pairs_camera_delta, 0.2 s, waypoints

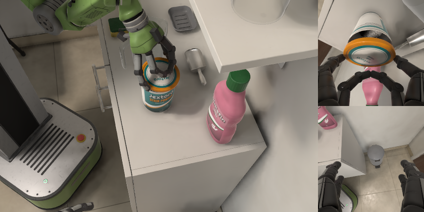R -155 281 632, 60 29 74, 10 90 -43, 126, tips 18 -74 147, 18 74 147, -18 74 147, -18 -74 147. L 14 -95 857, 43 68 60, 51 -73 45, 104, tips 18 56 146, 18 -63 146, -18 -6 139, -18 6 139. Camera 1663, 3 -52 -86

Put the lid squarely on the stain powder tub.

R: position x=+1 y=+0 z=+0 | L: position x=+2 y=+5 z=+8 rotation rx=+0.7 ry=-1.2 rz=+0.7 grip=-15 thumb thumb_x=+0 thumb_y=-36 thumb_z=-4 index index_x=+0 index_y=+54 index_z=-6 middle middle_x=+0 middle_y=+9 middle_z=-4 ring ring_x=+0 ring_y=-9 ring_z=-4
